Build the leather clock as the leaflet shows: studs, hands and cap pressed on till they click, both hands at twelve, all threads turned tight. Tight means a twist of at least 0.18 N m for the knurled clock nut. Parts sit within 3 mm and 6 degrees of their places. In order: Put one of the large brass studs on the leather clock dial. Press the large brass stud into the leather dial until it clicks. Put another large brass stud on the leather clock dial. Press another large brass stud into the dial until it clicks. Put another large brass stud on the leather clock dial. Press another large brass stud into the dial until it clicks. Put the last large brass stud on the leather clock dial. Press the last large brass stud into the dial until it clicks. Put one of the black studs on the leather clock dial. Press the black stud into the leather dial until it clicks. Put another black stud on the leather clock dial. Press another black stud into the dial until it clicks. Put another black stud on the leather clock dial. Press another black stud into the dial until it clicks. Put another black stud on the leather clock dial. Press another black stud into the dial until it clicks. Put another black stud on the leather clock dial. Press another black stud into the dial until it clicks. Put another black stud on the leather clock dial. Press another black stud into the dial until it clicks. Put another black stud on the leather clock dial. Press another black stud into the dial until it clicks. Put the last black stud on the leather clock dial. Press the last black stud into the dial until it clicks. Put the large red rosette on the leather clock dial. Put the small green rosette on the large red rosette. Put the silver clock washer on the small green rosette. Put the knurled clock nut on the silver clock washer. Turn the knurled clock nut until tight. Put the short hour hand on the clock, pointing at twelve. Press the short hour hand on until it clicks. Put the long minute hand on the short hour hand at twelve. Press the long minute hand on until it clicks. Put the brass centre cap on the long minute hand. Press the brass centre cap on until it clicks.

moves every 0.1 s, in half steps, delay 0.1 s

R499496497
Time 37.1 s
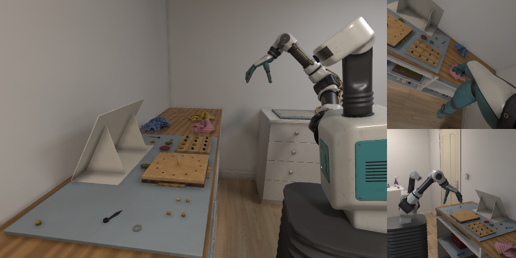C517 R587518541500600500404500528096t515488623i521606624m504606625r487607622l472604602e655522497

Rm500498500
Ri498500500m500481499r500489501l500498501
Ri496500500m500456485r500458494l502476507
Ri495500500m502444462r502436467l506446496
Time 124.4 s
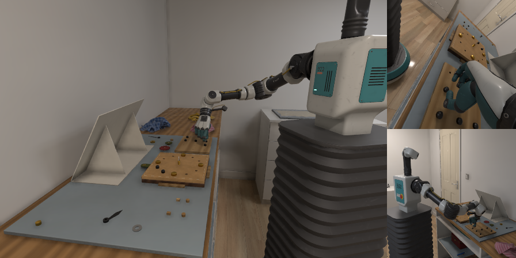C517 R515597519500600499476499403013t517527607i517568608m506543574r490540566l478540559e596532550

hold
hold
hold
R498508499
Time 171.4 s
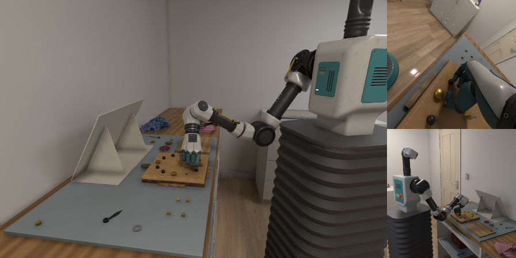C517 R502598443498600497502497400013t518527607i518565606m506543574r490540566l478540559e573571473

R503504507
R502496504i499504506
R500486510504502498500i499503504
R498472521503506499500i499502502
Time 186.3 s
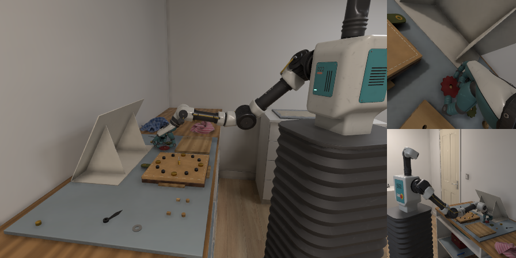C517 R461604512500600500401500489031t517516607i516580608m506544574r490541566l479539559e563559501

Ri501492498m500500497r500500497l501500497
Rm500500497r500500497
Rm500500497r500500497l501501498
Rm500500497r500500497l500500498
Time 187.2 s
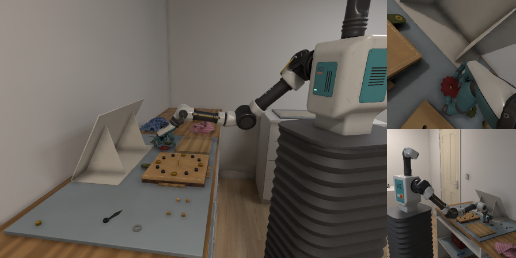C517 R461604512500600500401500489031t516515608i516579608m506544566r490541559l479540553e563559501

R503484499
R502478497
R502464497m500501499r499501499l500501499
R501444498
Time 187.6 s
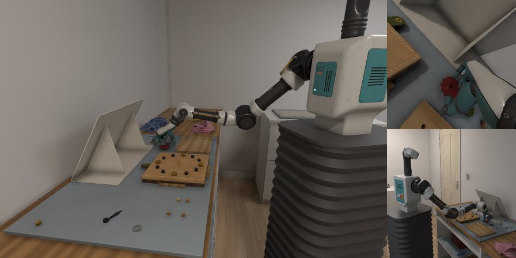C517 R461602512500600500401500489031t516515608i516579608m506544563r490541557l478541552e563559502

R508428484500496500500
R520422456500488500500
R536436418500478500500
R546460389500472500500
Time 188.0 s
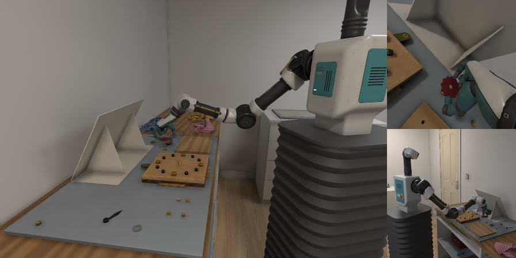C517 R463589507500600500401500484032t516515608i516579608m506545563r490542556l478542551e563558503

R553480372500468500500
R554488367498466499500
R554492367498466499500
R554496367500466500500
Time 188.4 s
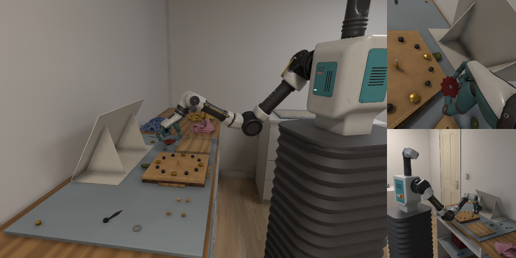C517 R472585483499600500407499463032t516515608i516579608m506545563r490542556l478542551e568565495

R551498375500468500500
R545496388500470500500
R536500411499478497500
R526506440499486497500
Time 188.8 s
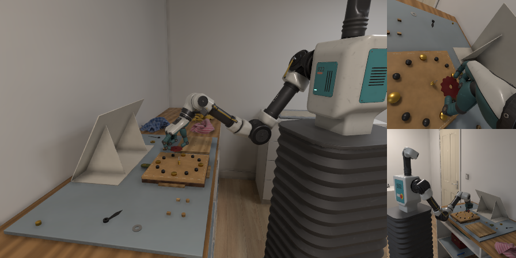C517 R480585461499600500416499446032t516515608i516579608m506545563r490542556l478542551e572570477

R515512467498492499500
R506512487500496500500
R502508497
hold
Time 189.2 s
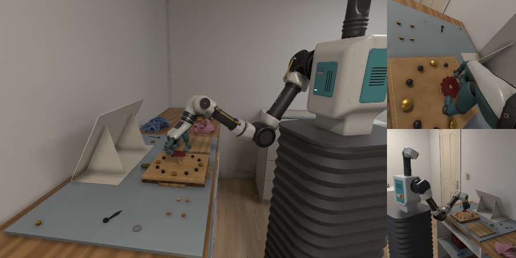C517 R484588453500600500420500440032t516515608i516579608m506545563r490542556l478542551e574571471

Rt498507499r500501499
hold
hold
R506510499
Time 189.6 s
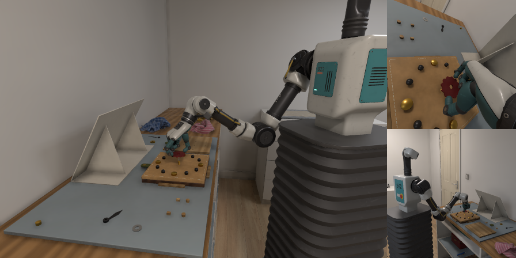C517 R484588453500600500420500441032t514515608i516579608m506545563r490543556l478542551e574571471

R506524499t503506498i501495499
R506532499500498500500t503505498i501496499
R503526499t502501499i500496501m500498511r500497510l501497509
R503516499t501500500
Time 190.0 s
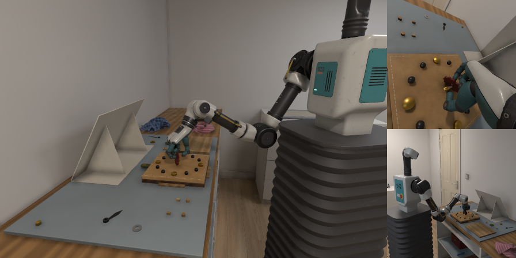C517 R484593453500600500420500440017t516525606i517570606m506545563r490543556l478542551e576572471

Rt501501501i500497502
Rt501503501i500501501
R503496499t501504500i500501500
Rt500504500m500500501
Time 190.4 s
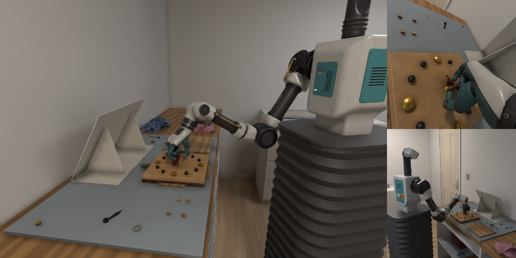C517 R484594453500600500420500440015t517526607i517569608m506543573r490540566l479539560e576572471

Rt500503500
Rt500502500
Rt500502500
hold
Rt500502500
Rt500499499i500498499l500500499
Rt500501499i501495499m500500498r500501498l500501498
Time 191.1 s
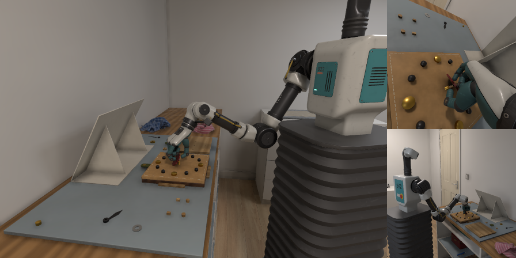C517 R484594454500600500420500440010t518531606i517570608m506543574r490540566l479539560e576572471

Rt500503498i501493498m500500497r500500497l501500497
Rt500501499i500497499m500500497l501500497
Rt500501500i500498500m500500497r500500497l501500497
Ri500498500m500500497
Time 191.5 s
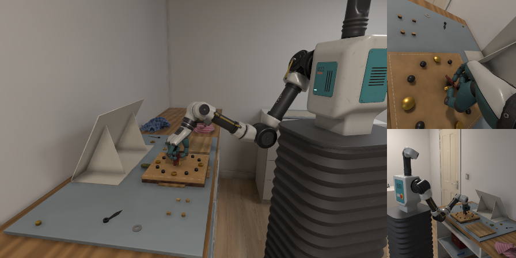C517 R484594453500600500420500440007t518532605i518565606m506544571r490540563l479539557e576572471

Rt500501500m500500497r500501498l500501498
Rt500502500m500500497r500501498
Ri500497500l500501499
Rr500501499
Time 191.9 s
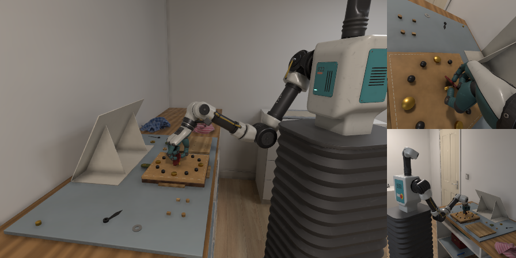C517 R484594453500600500420500440006t518533605i518565607m506544567r490541560l479540554e576572471

Rt500501500
Rt500501499i500497499
Rt500501500
Rt500501500
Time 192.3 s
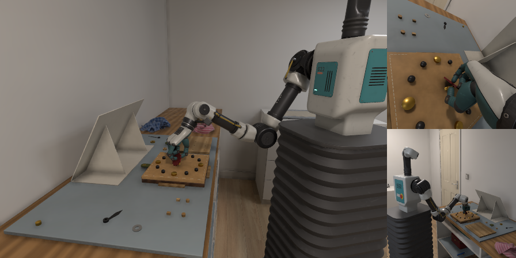C517 R484594453500600500420500440004t518535605i518564607m506544567r490541560l479540554e576572471

Rt500501500i500497499
hold
hold
Rt500501500
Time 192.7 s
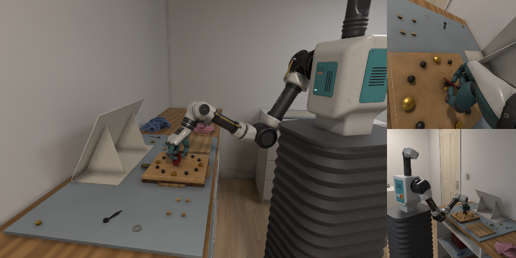C517 R484594453500600500420500440002t518536605i518563607m506544566r490541560l479540554e576572471

hold
Ri500497499
hold
hold
hold
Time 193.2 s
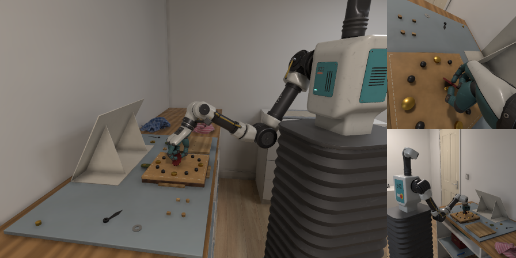C517 R484594453500600500420500440001t518537605i518562607m506544566r490541560l479540554e576572471

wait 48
Rt500499500i500498500m500500502r500500501l500500501
Rt500495501i500501500m500499504r500500503l501499503
Rt500492502i500503501m500498505r500500504l501498503
Rm500498505l500498503
Ri500502501m500499505r500500502l500500502
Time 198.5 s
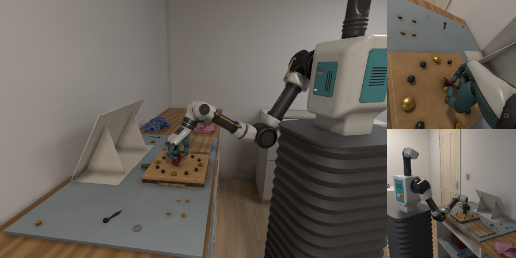C517 R484594453500600500420500440006t518533606i518564607m506543569r490541562l479539557e576572471

Rt499495500i499504500m500502505r500500502l500500502
Ri499505500m500501503
Rm500502503r500499501l500500501
Ri500501500m500501500r500499501
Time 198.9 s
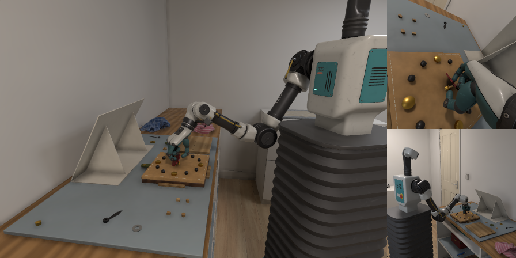C517 R484594454500600500420500440014t517526607i517569608m506543575r490541565l479539559e576572471

Rt500496500i500502500
Rm500500499
hold
hold
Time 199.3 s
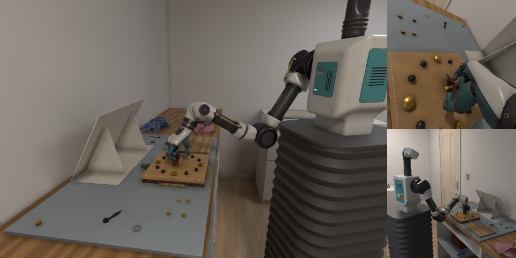C517 R484594454500600500420500440020t517523607i517571608m506544575r490540566l479539559e576572471

Rt499497500i499504500
hold
hold
hold
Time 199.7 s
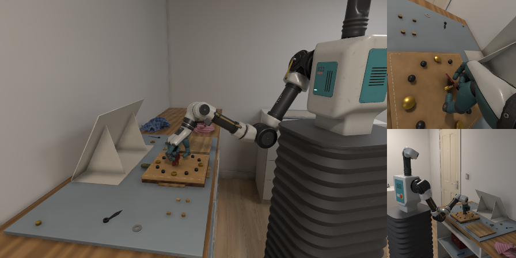C517 R484594454500600500420500440024t516520607i516575608m506544575r490540566l479539560e576572471

Rt500496501i500503500
hold
hold
Rt500499500
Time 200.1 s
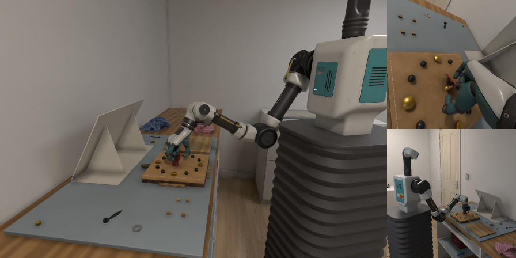C517 R484594454500600500420500440029t516516607i516578608m506544575r490540566l479539560e576572471

Rt499497503i499503504
Rt499497504
hold
Ri500501501
Rt500497503i500504505
Rt500497504
Rt500497504
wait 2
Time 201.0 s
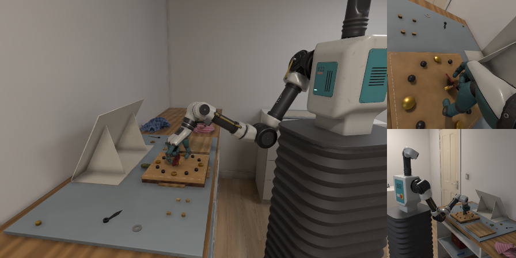C517 R484594454500600500420500440040t515509615i515585617m506544575r490540566l479539560e576572471

hold
hold
R502478497500498500500
R502464497500494500500
R499466497500482500500
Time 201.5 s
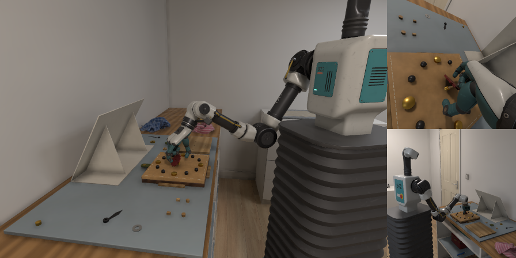C517 R484592453500600500421500439040t515509616i515585617m506544575r490540566l479539560e576572471

R499484497499468497500t500499501i500500501
R497492498498456496500
R498496496498448496500
R496496495498446496500
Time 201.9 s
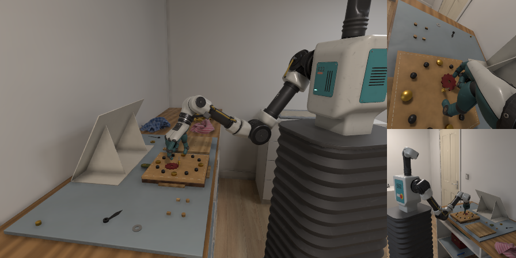C517 R483589453502600499436501423041t515508617i515585618m506544575r490540566l479539560e570569474

R497496493499446494500t500500501i500500501
R497494493499446494500
R499494494498446496500
R498494496498446496500
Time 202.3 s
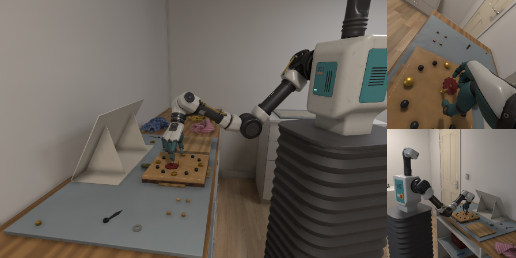C517 R483589452506600500469502405042t515508618i515585619m506544575r490540566l479539560e561563477

R499494494498446496500i500501500
R497494493498448496500
R497496493499452497500
R499496494499460497500t500499500
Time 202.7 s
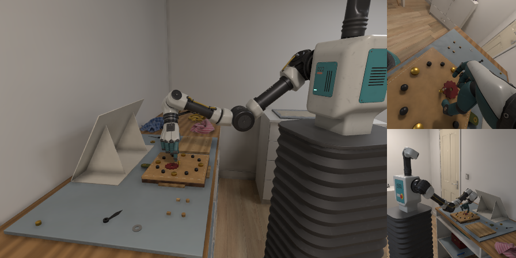C517 R482589451508600501505500400042t515508618i515586619m506544575r490540566l479539560e552554475

R501496496499470497500
R501496496499478497500
R501496498501484498500
hold
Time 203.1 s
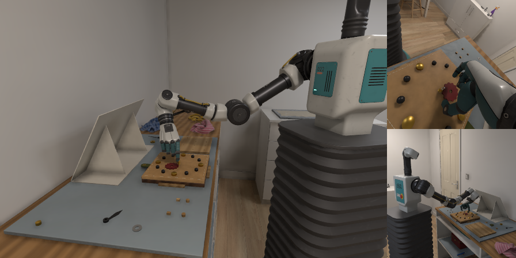C517 R481589451510599502525500403042t515507618i515586619m506544575r490540566l479539560e546546472

hold
hold
R497506493499508504500t500502500i500498500
R491516489498518511500t500506500i500494500m500500498r500500499l500500499
R485526487498524513500t500504495i500496495m500499500r499500500l501500500
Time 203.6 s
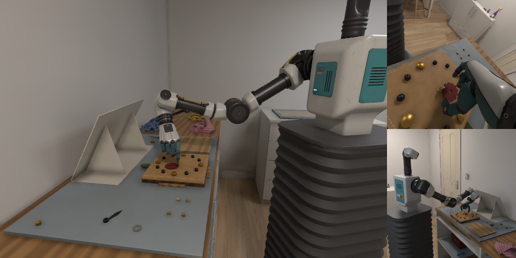C517 R481589451509600503525500403042t515508618i515586619m506544575r490540566l479539560e545545471

R485528487498526513500t500502500i500498500m500500499r500500499
R488526489498520511500t500498498i500500495m500500501r500500501l500500501
R493524493499514509500t500503493i500497493
R498522496t500503492i500497492
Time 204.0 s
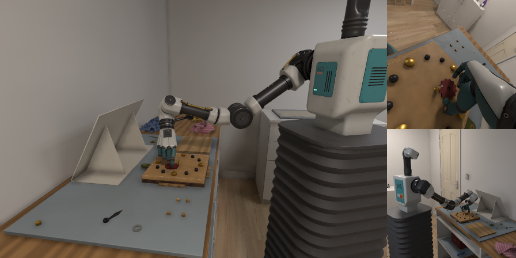C517 R477595448502600500510500400036t515511616i515582617m506544574r490540565l479539559e549550472

R502520497t500504493i501497495
R504512498t501503496i501496498
Rt501505498i501496499
Rt500500499
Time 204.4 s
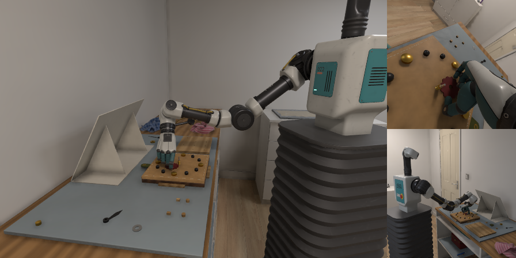C517 R477599448499600500507500400031t516515608i516578608m506544574r490540566l478539560e550552472

R503500499i501495500
Ri500495501
Ri500495500
Ri500496500
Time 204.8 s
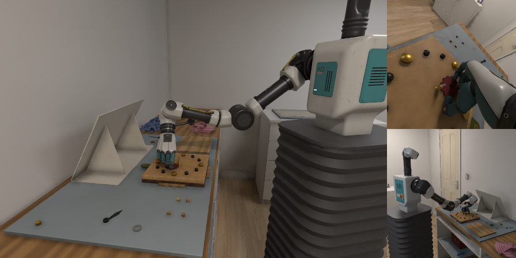C517 R477599448499600500507500400028t516515607i517572607m506544574r490540566l478539560e550552472

Ri501495500
hold
Ri500496501
Ri500496501
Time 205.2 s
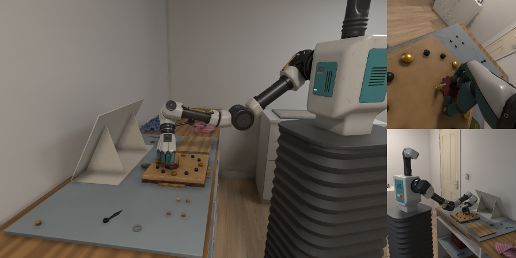C517 R477599448499600500507500400025t516515607i518566607m506544574r490540566l478539560e550552472

Ri500496501
Ri500496500
R503496499i500496500
R501492498i500496500
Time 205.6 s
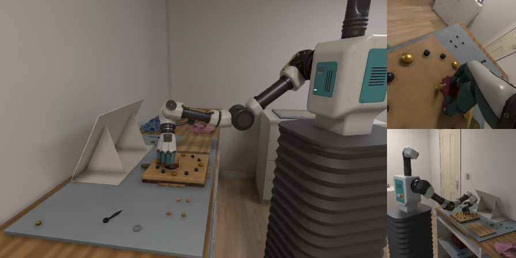C517 R477599448499600500507500400023t516515607i518562607m506544574r490540566l478539560e550552472

R501490498t500499503i497524504
R502486497t499498503
R504488498t499498503i497520503
Ri499509501
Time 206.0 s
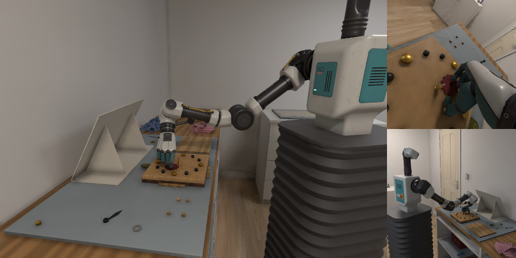C517 R477598448499600500507500400031t516514609i516576611m506544574r490540566l478539560e550552472

Ri500500501
Ri500498500
hold
Ri500498500
